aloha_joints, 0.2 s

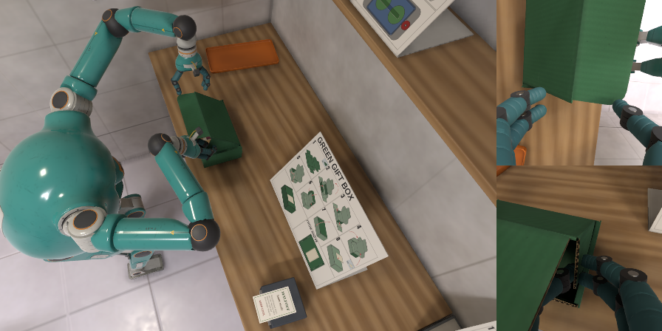R joints 116 56 -63 132 60 -92 173, 497 -30 973, 67 19 -72, 29 -96 2, 0, tips 0 -8 146, 12 9 146, -12 5 145. L joints 138 71 -81 90 -58 101 -124, 503 180 1062, -7 -14 -99, -100 -6 8, 79, tips 0 49 145, 12 -47 147, -12 -47 147. Torso joints 364. Base. Camera 385 -642 1979, 19 43 -88, 94 -35 3
[2.417, 1.247, -1.411, 1.562, -1.011, 1.757, -2.156, 0.63, 0.000, 0.049, 0.145, 0.012, -0.047, 0.147, -0.012, -0.047, 0.147, 2.020, 0.973, -1.097, 2.307, 1.043, -1.609, 3.021, 0.00, 0.000, -0.008, 0.146, 0.012, 0.009, 0.146, -0.012, 0.005, 0.145, 0.364, 0.000, 0.000, 0.000]

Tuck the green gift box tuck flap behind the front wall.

[2.427, 1.116, -1.412, 1.562, -1.048, 1.725, -2.120, 0.63, 0.000, 0.049, 0.145, 0.012, -0.047, 0.147, -0.012, -0.047, 0.147, 2.016, 0.972, -1.100, 2.294, 1.051, -1.597, 3.003, 0.00, 0.000, 0.013, 0.134, 0.012, -0.012, 0.138, -0.012, -0.004, 0.140, 0.365, 0.000, 0.000, 0.000]
